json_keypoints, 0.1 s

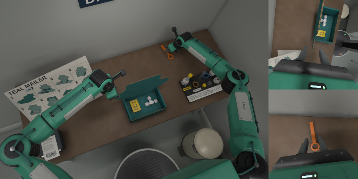R 812 -396 52, 31 8 -95, 23 -97 -1, 36. L 585 65 236, 0 -30 -95, -100 0 0, 43. Base. Camera 270 161 1163, 30 -19 -94, -36 -93 8
{"right": {"points": [775.0, -405.3, 165.4, 805.2, -368.4, 51.8, 818.1, -422.8, 51.3]}, "left": {"points": [584.8, 101.5, 350.1, 553.0, 65.3, 235.8, 616.3, 65.4, 235.6]}, "base": [0.0, 0.0, 0.000]}

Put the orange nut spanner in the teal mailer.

{"right": {"points": [776.0, -402.8, 164.8, 806.1, -365.9, 51.1, 818.9, -420.4, 50.6]}, "left": {"points": [585.7, 101.6, 349.5, 553.6, 65.4, 235.2, 617.0, 65.5, 235.0]}, "base": [0.1, 0.0, 0.000]}
